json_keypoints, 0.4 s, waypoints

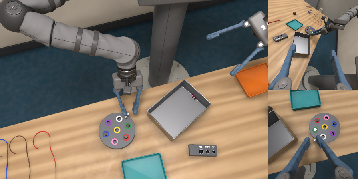R 479 -228 55, 52 -2 -86, 10 -99 8, 23. L 381 89 243, 25 -81 -53, -86 -44 26, 124. Camera 783 -224 937, -40 2 -92, 9 100 -2
{"right": {"points": [417.0, -225.7, 157.8, 476.7, -207.1, 53.2, 481.0, -249.4, 56.8]}, "left": {"points": [350.8, 186.3, 306.0, 319.3, 57.4, 261.6, 442.9, 120.7, 223.6]}}

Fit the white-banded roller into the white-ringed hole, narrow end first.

{"right": {"points": [401.5, -183.9, 141.9, 479.6, -203.6, 50.4, 462.9, -242.6, 54.5]}, "left": {"points": [350.8, 186.7, 305.9, 319.2, 57.7, 261.7, 442.9, 120.9, 223.5]}}
